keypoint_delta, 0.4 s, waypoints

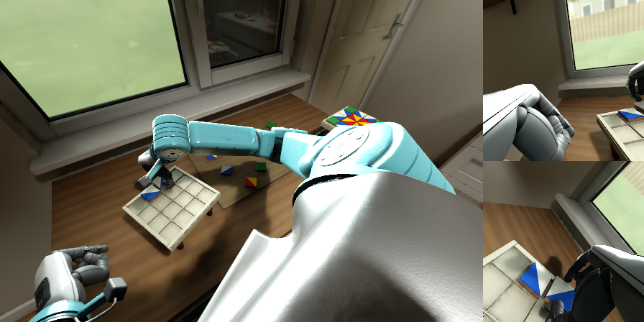R -229 436 333, 1 100 -2, -83 2 56, 20, tips 17 22 107, 17 70 108, 6 44 63. L -280 403 132, 1 77 64, 89 29 -36, 0, tips 21 -44 80, 18 -47 124, 6 -43 74. Base. Head -57 47. Camera 1339, 0 73 69, 100 0 0

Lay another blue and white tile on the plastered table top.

R510510511468500489493498472t500506498i501494498m500500500 L500500500t501499500i500500500m500500500 B500500500
